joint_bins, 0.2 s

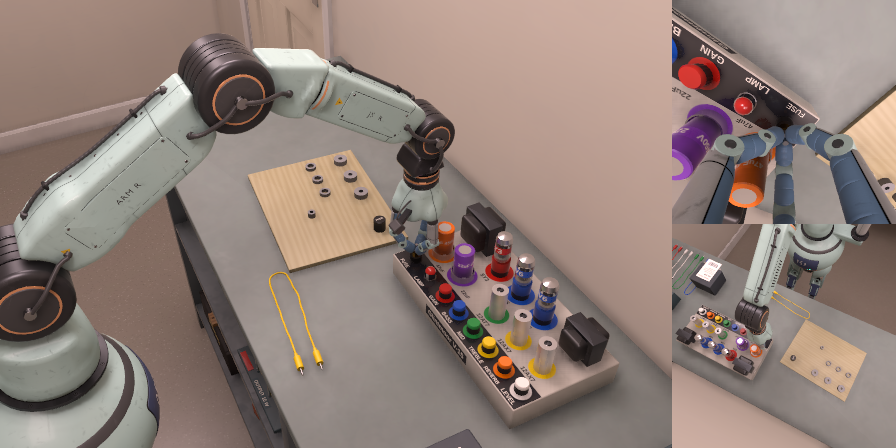R joints 1 46 74 1 55 -94, 607 -3 89, 0 1 -100, -4 100 1, 3, tips 0 -8 146, 9 5 146, -8 5 146. Torso joints 308. Base. Camera 84 -777 951, 32 68 -66, 89 -46 -4

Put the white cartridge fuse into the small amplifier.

128 128 128 128 128 128 17 128 124 129 131 130 129 125 130 129 128 128 128 128
